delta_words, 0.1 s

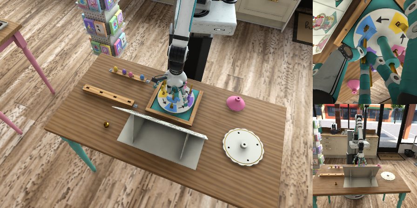R 79 873 655, -1 100 0, 60 1 80, 3, tips 0 -8 146, 89 -29 145, 5 7 146, -7 9 146, -89 -29 145. Base. Camera 1061, 0 83 55, 100 1 0

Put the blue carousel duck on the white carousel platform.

R left 1 down 1 close 3t500510494i500500500m493493494r508492494l499500500
